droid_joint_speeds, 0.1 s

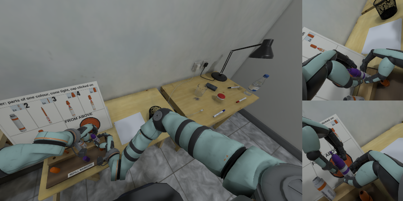R joints 84 5 -118 87 19 -106 -116, 468 141 68, 51 83 -24, 85 -52 0, 14, tips 12 24 104, 16 50 105, 4 52 105. L joints 59 66 -65 128 53 -69 80, 466 148 110, 1 -2 -100, -90 43 -2, 25, tips 12 -20 105, 17 -58 106, 3 -58 105. Torso joints 163. Base. Camera 197 -26 615, 62 -26 -74, -31 -95 7

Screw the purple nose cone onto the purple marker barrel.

[0.00, 0.00, 0.00, 0.00, 0.00, 0.00, 0.00, 1.00, 0.000, 0.000, 0.000, 0.000, 0.000, 0.000, 0.000, 0.000, 0.000, -0.07, -0.65, 0.15, 0.00, 0.50, -2.21, 2.44, 0.71, 0.000, -0.025, 0.000, 0.000, 0.030, 0.000, 0.000, 0.017, 0.000, 0.000, 0.000, 0.000, 0.00]
